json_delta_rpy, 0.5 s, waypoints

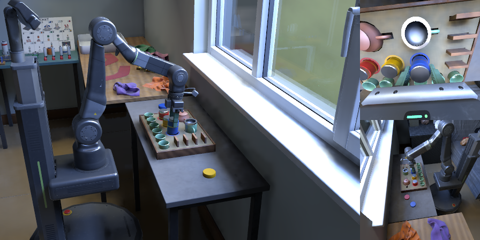R 447 -43 827, -10 0 -100, -2 -100 1, 50. Base. Camera 4 -1598 1584, 26 87 -42, 96 -29 0

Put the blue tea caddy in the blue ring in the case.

{"arm": {"position": {"x": -3.5, "y": -0.1, "z": -17.7}, "rotation": {"roll": -0.1, "pitch": -5.5, "yaw": 0.0}, "grip": 0.36}, "base": {"forward": 0.2, "left": -0.1, "turn_left": 0.1}}
